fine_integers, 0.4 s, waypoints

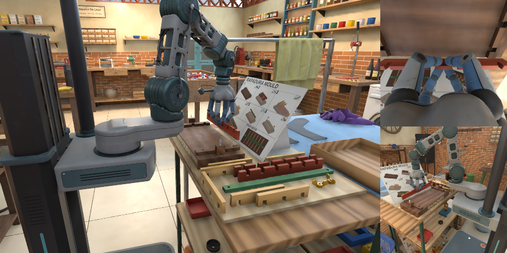R 480 180 892, -1 -1 -100, 67 75 -2, 15, tips 0 -17 156, 18 0 156, 0 16 157, -16 0 156. Base. Camera 123 -736 1187, 22 92 -31, 97 -23 -1
48016,18007,89197,-11160,-29267,235,1455,0,-1744,15579,1752,0,15619,0,1612,15654,-1616,0,15643,0,0,0

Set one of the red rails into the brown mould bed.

45478,16016,89306,-11315,-29212,474,27,0,-297,14745,-673,0,14144,0,-840,14168,829,0,14161,-3,0,-5
